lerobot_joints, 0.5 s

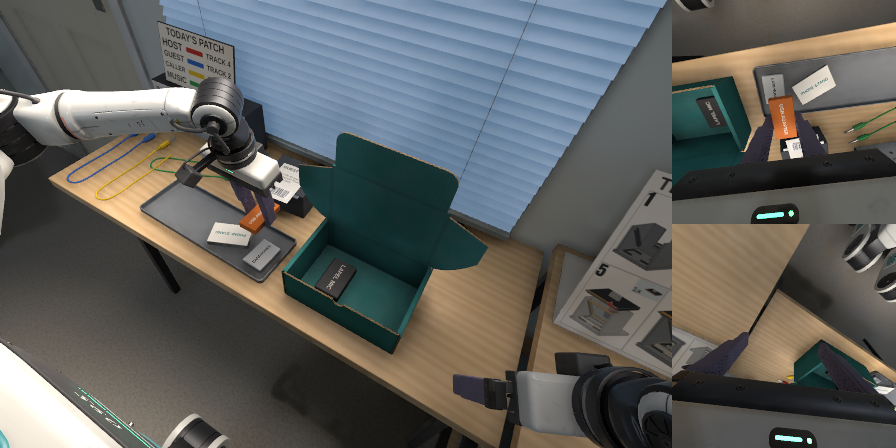R joints 43 69 -14 122 86 -104 15, 417 -337 159, 31 14 -94, -43 90 0, 128. L joints 96 37 -87 96 -94 92 -121, 519 163 113, 17 1 -99, 2 100 1, 39. Torso joints 203. Base. Camera 180 -182 634, 58 29 -76, 50 -86 4
{"right_j1.pos": 42.5, "right_j2.pos": 69.3, "right_j3.pos": -14.1, "right_j4.pos": 122.2, "right_j5.pos": 86.3, "right_j6.pos": -104.5, "right_j7.pos": 15.3, "right_grip.pos": 100, "left_j1.pos": 95.5, "left_j2.pos": 36.6, "left_j3.pos": -86.5, "left_j4.pos": 96.5, "left_j5.pos": -93.6, "left_j6.pos": 91.5, "left_j7.pos": -121.4, "left_grip.pos": 30, "t1.pos": 202.9, "forward.pos": 0.0, "left.pos": 0.0, "turn_left.pos": 0.0}

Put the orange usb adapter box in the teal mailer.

{"right_j1.pos": 42.5, "right_j2.pos": 69.4, "right_j3.pos": -14.0, "right_j4.pos": 122.2, "right_j5.pos": 86.4, "right_j6.pos": -104.4, "right_j7.pos": 15.3, "right_grip.pos": 100, "left_j1.pos": 96.7, "left_j2.pos": 17.3, "left_j3.pos": -86.2, "left_j4.pos": 85.6, "left_j5.pos": -93.5, "left_j6.pos": 93.0, "left_j7.pos": -112.4, "left_grip.pos": 29, "t1.pos": 202.9, "forward.pos": -0.1, "left.pos": 0.1, "turn_left.pos": 0.0}
